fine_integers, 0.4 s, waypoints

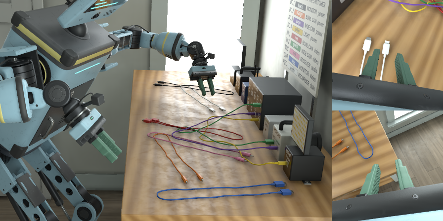R 482 -413 154, 69 14 -71, 19 -98 0, 30. L 473 493 70, 47 -52 -71, -74 -67 0, 31. Base. Camera 1004 -1454 679, -33 89 -33, 93 36 4
48249,-41348,15369,-28223,-2674,-11658,3030,47323,49290,6986,24211,-10720,9961,3078,0,0,0

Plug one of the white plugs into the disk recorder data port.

48256,-41348,15364,-28221,-2675,-11658,3030,49770,46651,1401,24270,-10635,9991,3078,3,1,0
